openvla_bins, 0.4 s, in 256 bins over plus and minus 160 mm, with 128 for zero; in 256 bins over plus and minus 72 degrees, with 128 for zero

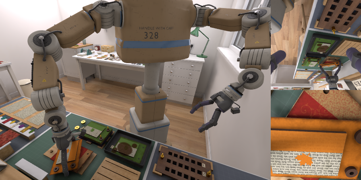R -293 296 576, -2 88 48, 23 47 -85, 126, tips 0 -82 141, 0 80 142. L 262 125 543, -58 69 43, -9 47 -88, 95, tips 0 56 146, 0 -55 147. Base. Camera 560, 1 -88 -48

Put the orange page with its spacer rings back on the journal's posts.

134 99 121 128 117 122 255 128 128 128 128 128 128 128 128 128 128 128 128 192 128 128 128 128 128 128 128 128 128
